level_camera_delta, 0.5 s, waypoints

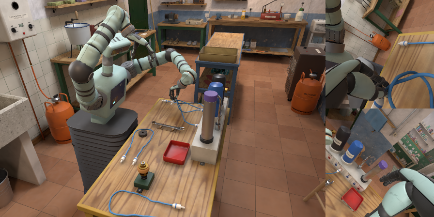R -100 316 1005, 0 100 0, 95 0 -30, 81, tips 13 -10 103, 18 89 104, 3 90 105. L 59 683 1285, -10 99 -13, 81 0 -58, 1, tips 12 -31 106, 20 -45 106, 6 -44 107. Base. Camera 1662, -1 50 86, 100 2 0

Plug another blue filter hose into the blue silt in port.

R500500500 L521497467497457501499t503474489i496513494m498512493 B500500500
